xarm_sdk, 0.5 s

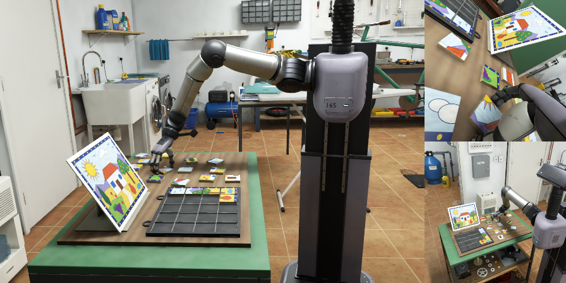R 241 -590 825, 0 0 -100, 93 -37 0, 63, tips 13 1 105, 20 77 105, 5 77 105, -8 34 55. Base. Camera 1337 -6 1266, -91 -32 -27, -33 94 -4
arm.set_servo_cartesian([240.6, -589.7, 824.9, 179.9, 0.1, 68.6])
arm.set_gripper_position(668)
arm.move_thumb(13.1, 1.1, 104.8)
arm.move_index(20.2, 77.3, 105.5)
arm.move_middle(5.2, 76.8, 105.4)
arm.move_ring(-8.2, 33.8, 55.1)
base.move(0.0, 0.0, 0.0)

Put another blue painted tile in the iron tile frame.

arm.set_servo_cartesian([240.9, -589.6, 823.7, 180.1, 0.3, 68.6])
arm.set_gripper_position(439)
arm.move_thumb(13.1, 12.1, 104.8)
arm.move_index(20.2, 66.3, 105.5)
arm.move_middle(5.1, 65.8, 105.4)
arm.move_ring(-8.2, 33.8, 55.2)
